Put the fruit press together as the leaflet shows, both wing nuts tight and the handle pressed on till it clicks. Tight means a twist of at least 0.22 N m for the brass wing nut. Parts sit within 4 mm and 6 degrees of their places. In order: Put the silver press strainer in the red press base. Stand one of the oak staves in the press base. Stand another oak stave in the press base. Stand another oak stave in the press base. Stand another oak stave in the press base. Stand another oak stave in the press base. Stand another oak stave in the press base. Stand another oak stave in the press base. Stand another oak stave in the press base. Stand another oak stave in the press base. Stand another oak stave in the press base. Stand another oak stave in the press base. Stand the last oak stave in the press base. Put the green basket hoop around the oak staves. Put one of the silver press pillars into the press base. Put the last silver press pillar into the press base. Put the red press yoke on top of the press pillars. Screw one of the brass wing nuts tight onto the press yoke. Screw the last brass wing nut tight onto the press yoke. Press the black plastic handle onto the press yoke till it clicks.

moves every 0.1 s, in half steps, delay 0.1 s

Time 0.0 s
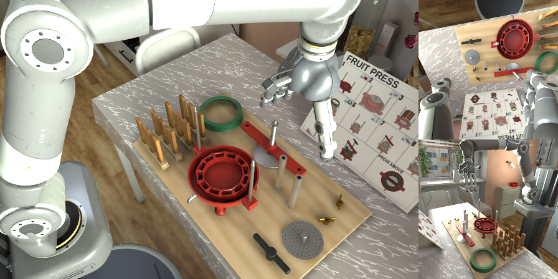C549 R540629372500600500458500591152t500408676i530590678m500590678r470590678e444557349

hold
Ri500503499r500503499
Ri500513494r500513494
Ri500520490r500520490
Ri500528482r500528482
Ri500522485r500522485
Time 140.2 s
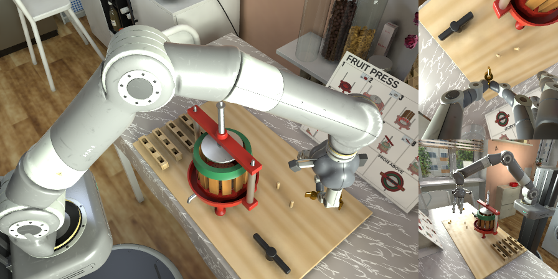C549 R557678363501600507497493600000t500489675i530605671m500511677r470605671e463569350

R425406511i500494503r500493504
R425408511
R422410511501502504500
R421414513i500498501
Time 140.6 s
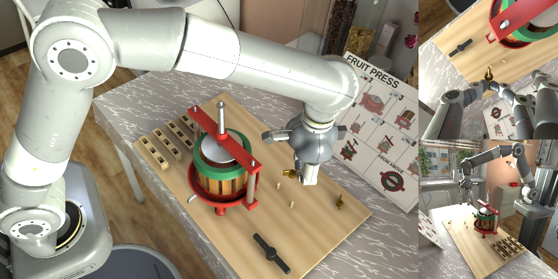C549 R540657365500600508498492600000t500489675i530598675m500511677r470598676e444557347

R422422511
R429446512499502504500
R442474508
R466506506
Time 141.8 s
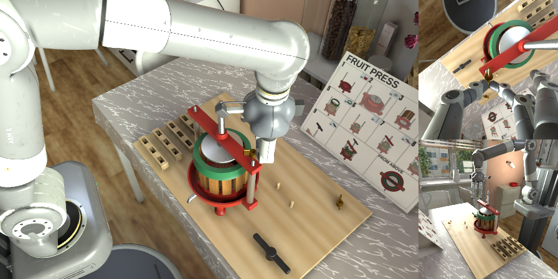C549 R521646368497600508500492600000t500489675i530596676m500511677r470597676e429551344

R503514497503500500500
R503526497
R503526497
R500520500
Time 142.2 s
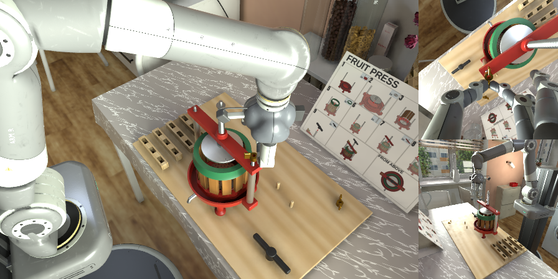C549 R521651368497600509500491600000t500489675i530596676m500511677r470597676e431551344

R500518500
R500516500
hold
R500504500
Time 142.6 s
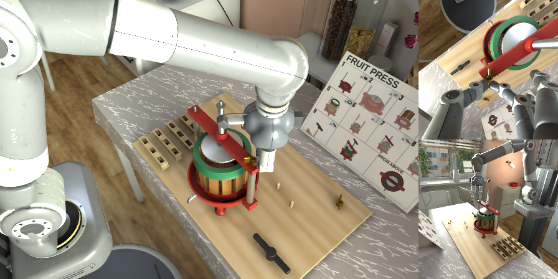C549 R521653368497600509500491600000t500489675i530596676m500511677r470597676e431551345

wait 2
R501504496t500508497m500487495
R501506490t500500499m500499500
R501504487500502500500t500498500m500501500
R501502484500506500500t500496500m500502500
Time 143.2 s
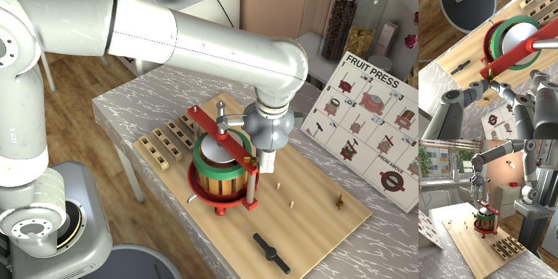C549 R521653367498600510501490600002t500489675i530596676m500514678r470597676e431551344

R501498482499512499500t500495500m500502499
R500494480500514497500t500490500i500508496m500506499r500508496
R500492480500516497500t500482501i500517490m500514499r500516491
R498492482497516497500i500517490m500515499r500521487
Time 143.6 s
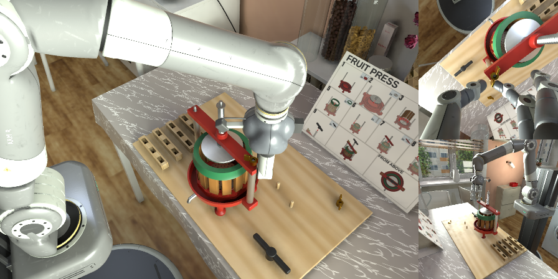C549 R521653363500600510511490599021t500480675i530603673m500525679r470604672e429551343

R497494486499512499500i500516489m500512498r500516488
R497496489499508499500i500514489m500507499r500511491
R495498482i500511491m500498500r500509492
R491500475500500500500m500495501r500508493
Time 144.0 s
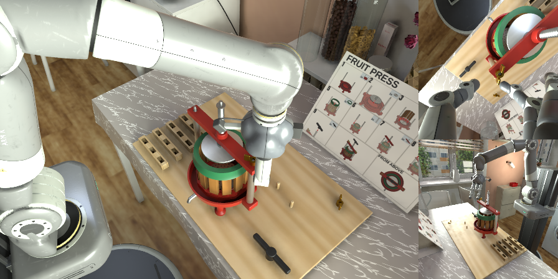C549 R521652360502600508517492598045t500469676i530621660m500537677r470618663e427550342

R480500472t500499500m500492501
R467500476m500491500r500503497
R460502489i500501499m500490500r500503497
R458502506m500491499
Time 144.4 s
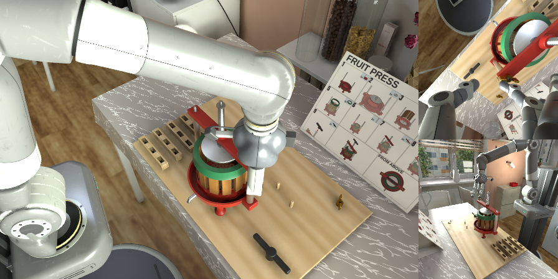C549 R515652355502600509517491598038t500468676i530624657m500530678r470619662e421548340

R465502525r500503497
R476500533
R495500537m500501500r500503497
R509502537m500504501r500503497
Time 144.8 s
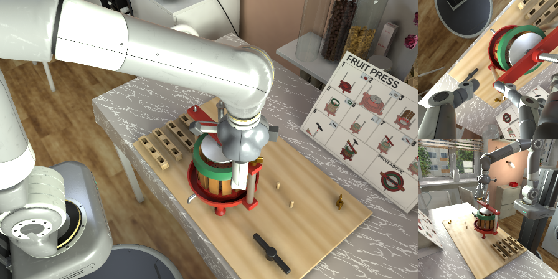C549 R510652361502600508517491598031t500468676i530624657m500522677r470617664e417548340

R524502529m500506501
R534502519m500508502r500505496
R541502504m500509502
R542500488m500509502
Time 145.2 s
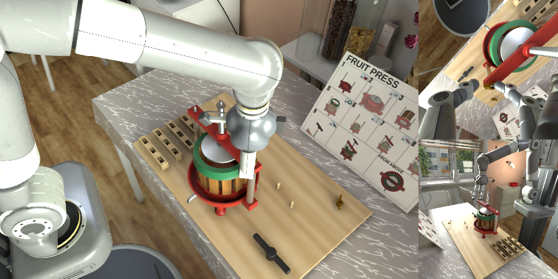C549 R516652366501600508517492598036t500468676i530624657m500527678r470618663e424549342

R534500471m500506501r500505496
R518500462m500502500r500504496
R499500460m500499499
R485500463m500496499r500504496
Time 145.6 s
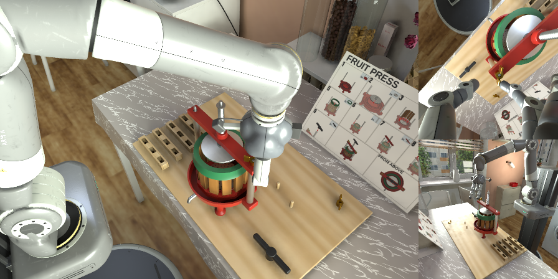C549 R520652359501600509517491598045t500468676i530624657m500537679r470621660e426550342

R471500475m500493498
R463500486m500491498
R458500503m500490498
R459500519m500493499
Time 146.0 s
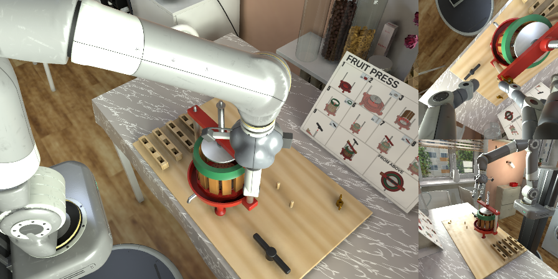C549 R513652356502600509517491598038t500468676i530624657m500529677r470621660e420548340

R472502532
R488502538
R506502537m500502501r500505496
R522502532m500504501
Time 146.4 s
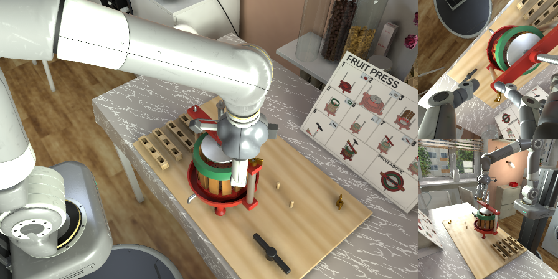C549 R510652363502600508517491598031t500468676i530624657m500523676r470622660e418548340

R534502522m500506502
R541502506m500508502r500501499
R541500489m500509503
R535500475m500507502
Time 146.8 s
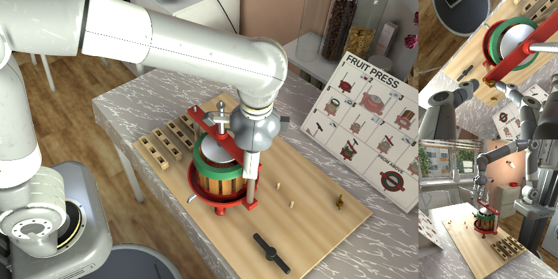C549 R518652365501600508517492598039t500468676i530624657m500531678r470625656e425550343

R521500464
R506500459m500499500
R488500463m500496499
R473500471m500493498
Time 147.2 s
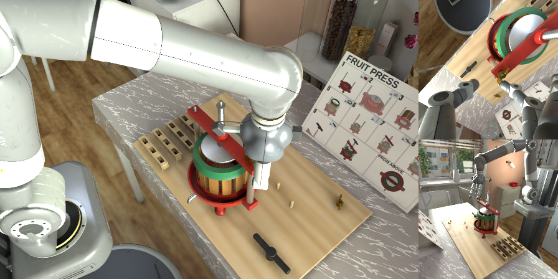C549 R519652357501600509517491598045t500468676i530624657m500537680r470625656e426550341

R463500484m500492498
R456500499m500491498
R461500518m500493498
R471502530
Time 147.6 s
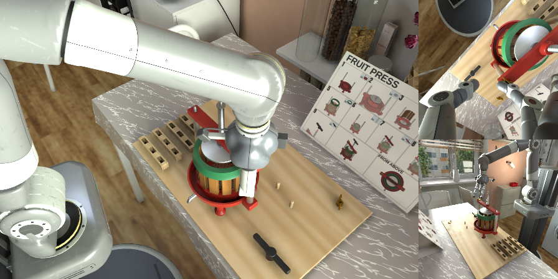C549 R511652357502600509517491598035t500468676i530624657m500527677r470625656e418548339

R486502537
R502502538m500502501
R519502532m500504502
R531502525m500506502
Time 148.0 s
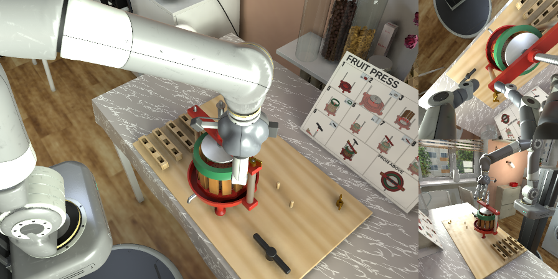C549 R511652364502600508517491598031t500468676i530624657m500523676r470625656e419548341

R540502511m500508503
R542500494m500509503
R536500477m500507502
R525500466m500503500
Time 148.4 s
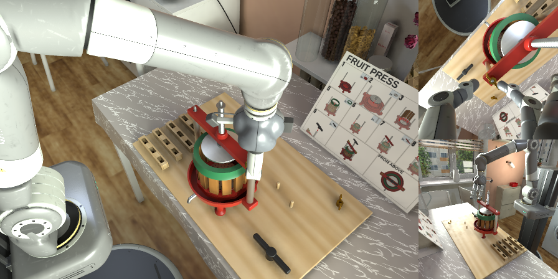C549 R519653364501600508517491598042t500468676i530624657m500533679r470625656e427550343

R508500460m500499499
R492500462m500497499
R477500469m500494499
R466500481m500492499
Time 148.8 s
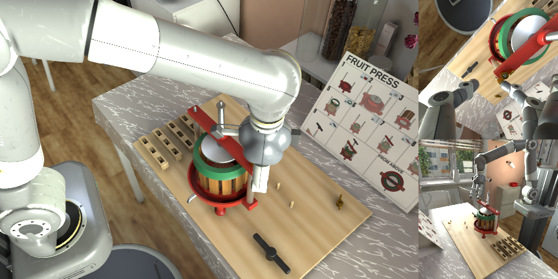C549 R518653356502600509517491598046t500468676i530624657m500537679r470625656e425549341

R458500498m500490498
R456500513m500491498
R468502527
R482502536
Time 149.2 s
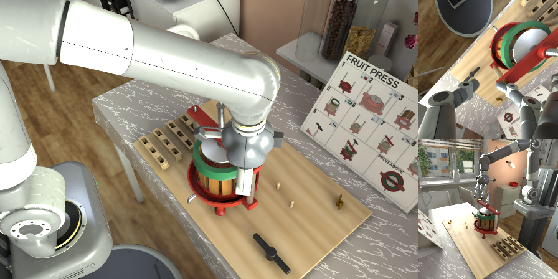C549 R510653358502600509517491598033t500468676i530624657m500525677r470625656e418548339

R499502538m500502501
R513500535m500504501
R529502525m500506502
R537502514m500507502
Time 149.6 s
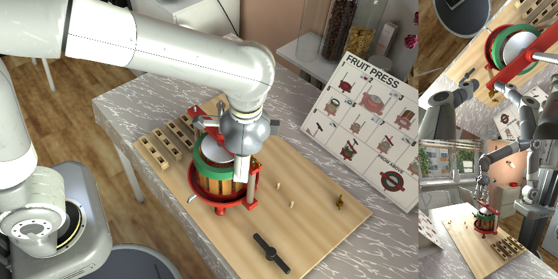C549 R512653365501600508517492598032t500468676i530624657m500523676r470625656e421549341

R527502507m500508502
Rm500508502
hold
Rm500503500
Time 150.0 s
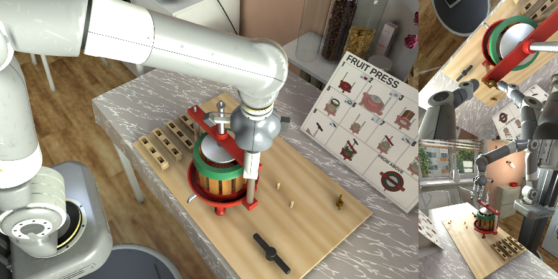C549 R516653366501600508517491598040t500468676i530624657m500532679r470625656e424549342

Rm500501500
hold
R501500501500508500500t500506500m500494500
R503500506496524501500
R504502510494544500500m500493499
